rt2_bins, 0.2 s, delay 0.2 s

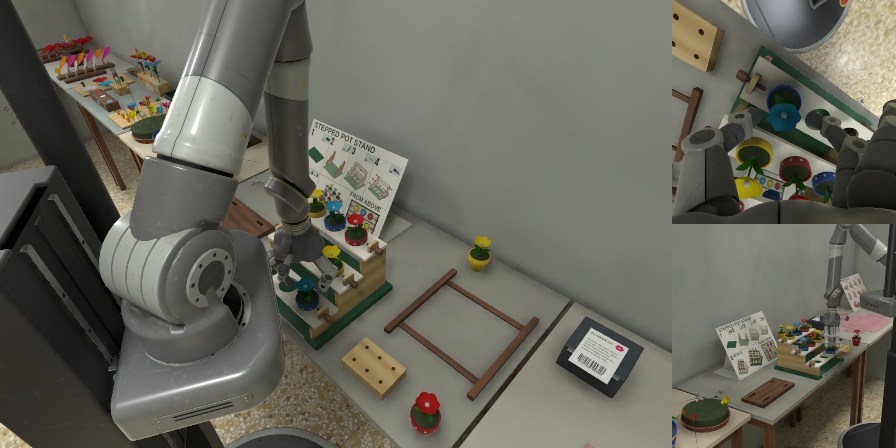R 233 289 139, 0 0 -100, -85 53 0, 63, tips 0 -44 176, 30 125 157, 0 42 178, -30 124 157. Base. Camera 185 -384 856, 15 76 -63, 97 -25 -6

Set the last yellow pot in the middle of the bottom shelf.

0 149 129 151 129 127 121 148 128 128 128 128 128 128 128 128 128 128 128 128 128 128 128
